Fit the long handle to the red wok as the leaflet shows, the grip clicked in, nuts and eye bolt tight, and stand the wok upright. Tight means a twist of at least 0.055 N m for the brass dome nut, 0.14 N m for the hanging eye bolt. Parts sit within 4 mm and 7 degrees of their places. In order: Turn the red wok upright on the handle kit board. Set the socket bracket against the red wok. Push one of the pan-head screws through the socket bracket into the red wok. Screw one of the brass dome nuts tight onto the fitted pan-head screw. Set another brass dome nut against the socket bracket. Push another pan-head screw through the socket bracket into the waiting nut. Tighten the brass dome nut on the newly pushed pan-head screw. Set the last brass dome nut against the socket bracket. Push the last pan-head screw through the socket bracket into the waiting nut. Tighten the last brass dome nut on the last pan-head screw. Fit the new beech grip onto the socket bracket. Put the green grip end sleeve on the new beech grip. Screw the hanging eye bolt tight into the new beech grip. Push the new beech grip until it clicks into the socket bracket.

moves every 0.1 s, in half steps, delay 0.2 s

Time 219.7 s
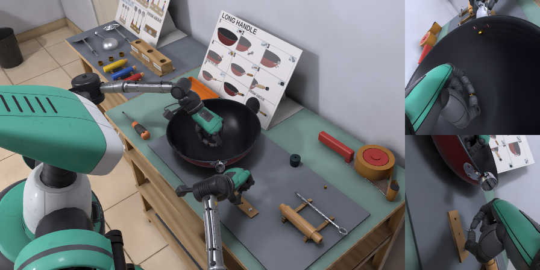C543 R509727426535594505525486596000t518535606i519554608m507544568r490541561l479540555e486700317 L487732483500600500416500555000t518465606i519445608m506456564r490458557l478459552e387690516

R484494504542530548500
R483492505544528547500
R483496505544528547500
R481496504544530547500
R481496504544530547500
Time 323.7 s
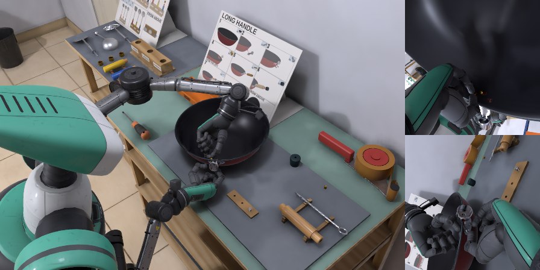C543 R487719449517497598592537485003t518534606i518560608m506544570r490540563l479540557e425751337 L487717453475537411563436456000t518462606i520446608m506455563r490458557l478459551e432678500

R503496509507496519500m500500502r500501502
R502496511i500499499m500500502l500499501
Rm500500502
hold
hold
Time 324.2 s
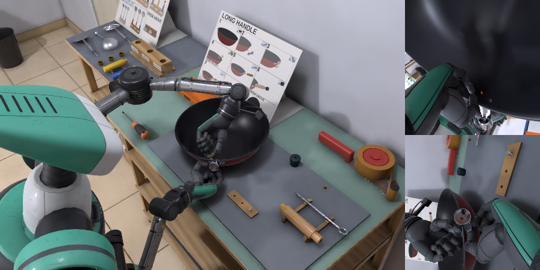C543 R487719450514493599582557493003t518534606i518560608m506544573r490540566l478540559e426750339 L487717453475537411563436456000t518462606i520446608m506455563r490457556l478458551e432678500

hold
Rl501500500
hold
R500500497
hold
hold
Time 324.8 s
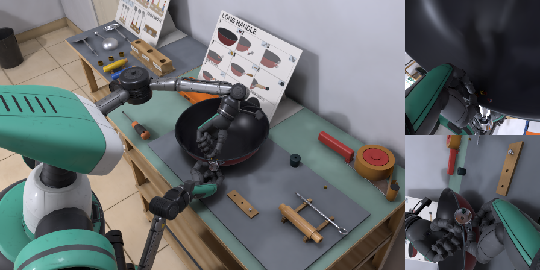C543 R487719451514493599582557493003t518534606i518560608m506544574r490541566l479539559e426750339 L487717453475537411563436456000t518462606i520446608m506455563r490457556l478458551e432678500

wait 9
Lt501493497i501508494
hold
hold
hold
hold
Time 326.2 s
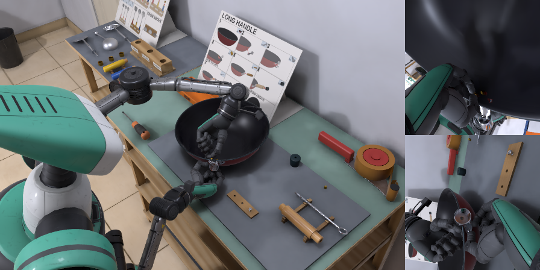C543 R487719450514493599582557493003t518534606i518560608m506544574r490541566l479539559e426750339 L487717453475537411563436456000t519463607i521446608m506455563r490457556l478458551e432678500

hold
hold
hold
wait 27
Lt501492496i499507496
R503500503 Lt500496498i499504498
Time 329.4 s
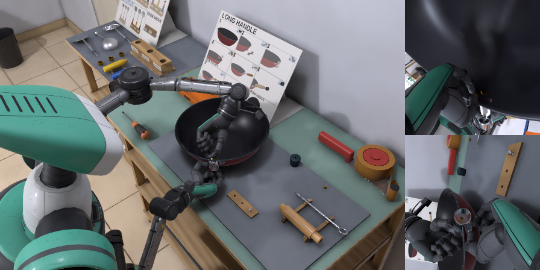C543 R487719450514493599582557493003t518534606i518560608m506544574r490541566l479539559e426750339 L487717453475537411563436456000t519463607i521446607m506455563r490457556l478458551e432678500

R503500506 Lt500501500i501500500
R503500506501500499500 L500498497i502499500
R500498506 L500498494t500502500i501498500
R501498504 L502498493t500503500i500497500
R501498504 L500500494t500504500i500496500
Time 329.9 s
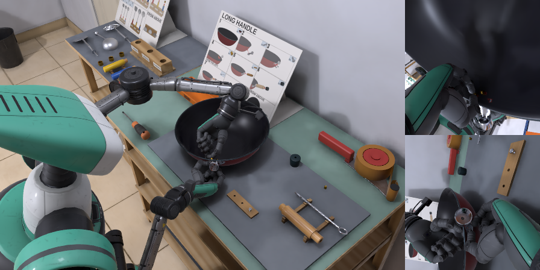C543 R487719451514492599582557493003t518534606i518560608m506544574r490541566l479539559e427750340 L487717453475537411563436456000t519464607i521446607m506455563r490457556l478458551e432678500

Lt500502500
Ri500500501 Li500497500
Li500497500m500501502r500501502l500501501
Li498498501m500501506r500502504l501502503
Lt499500500m500502507r500503505l501503504
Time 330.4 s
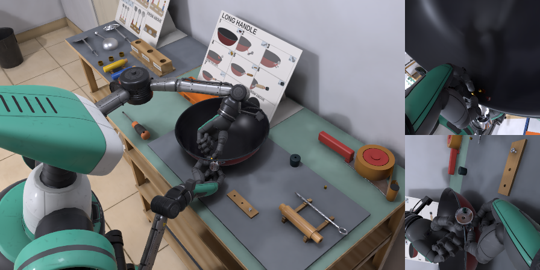C543 R488719452514492599582557493003t518534606i518560608m506544574r490541566l479539559e427750341 L487717452475537411563436456004t519467607i521440607m506455563r490457556l478458551e432678500

Lm500501507r500501506l501501505
Li499500500m500500506
Lr500500504l500501503
Ll500500502
Ri500499501 Ll500500502
